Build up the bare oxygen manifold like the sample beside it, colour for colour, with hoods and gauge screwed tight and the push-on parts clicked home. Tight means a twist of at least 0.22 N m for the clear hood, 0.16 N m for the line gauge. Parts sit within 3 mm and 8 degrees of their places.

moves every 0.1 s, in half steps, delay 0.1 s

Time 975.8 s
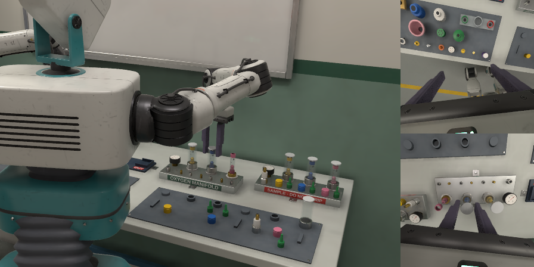C520 R514646599500600500411500545041e536562529 L398611556500600500600500491128e325557543

R500500500500392500500
R500502500500390500500
R500500500500390500500
R500500500500390500500
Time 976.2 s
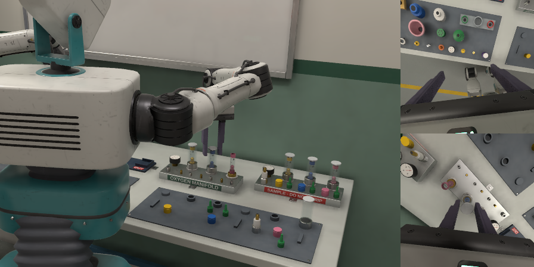C520 R514646599500600500407500464041e537564529 L398611556500600500600500491128e325557543

R500500500500390500500e500500500
R500500500500392500500
R500500500500392500500
R500500500500390500500
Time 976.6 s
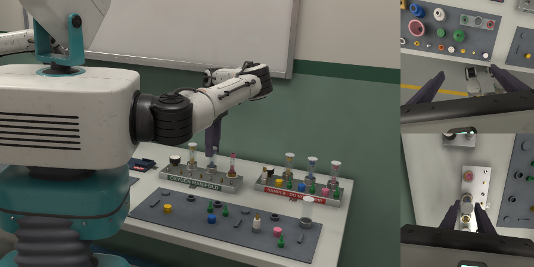C520 R513646599500600500464500407041e537564529 L398611556500600500600500491128e325557543

R500500500500390500500
R500500500500390500500
R500500500500390500500
R500500500500392500500e500502500
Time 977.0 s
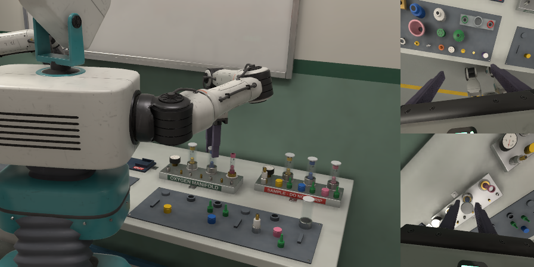C520 R514646599500600500545500411041e537566528 L398611556500600500600500491128e325557543

R500500500500392500500
R500500500500390500500
R500500500500390500500
R500500500500398500500
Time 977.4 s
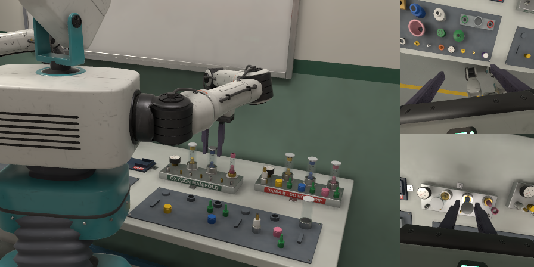C520 R514646599499600500599501484041e538568528 L398611556500600500600500491128e325557543

R500500500500438500500
R500500500500478500500
hold
R500500500502500499486
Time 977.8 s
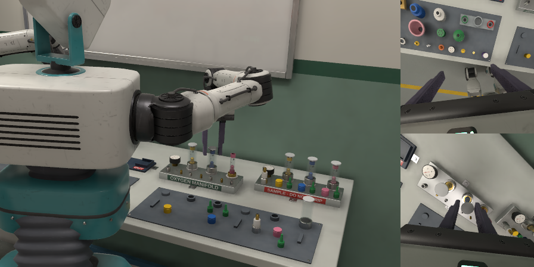C520 R514646599499600500599501512041e538568528 L398611556500600500600500491128e325557543

hold
hold
hold
R498500501498508501500
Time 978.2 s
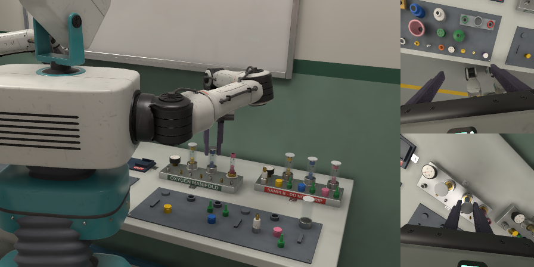C520 R514646599500600501599500512030e538568528 L398611556500600500600500491128e325557543

R498500501498544501494e494492505
R498500501500584500500
R500500500500602500500
R500500500500604500500
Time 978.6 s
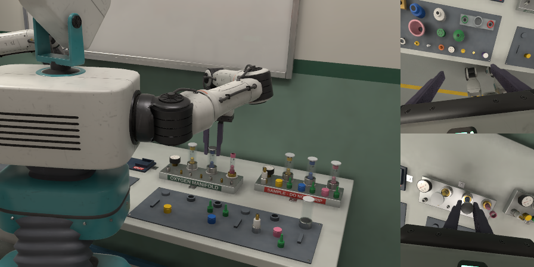C520 R514646599500600500592500460030e538567528 L398611556500600500600500491128e325557543

R500500500500604500500
R500500500500604500500
R500500500500604500500e496490504
R500500500500604500500
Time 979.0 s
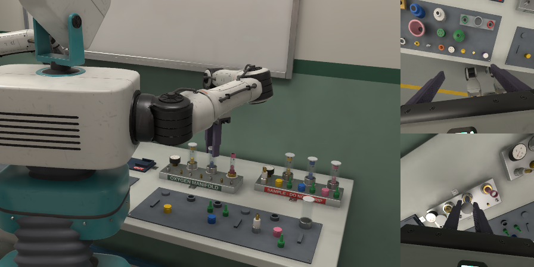C520 R514646599500600500536500407030e537566529 L398611556500600500600500491128e325557543

R500500500500604500500
R500500500500604500500
R500500500500604500500
R502500499500600500500
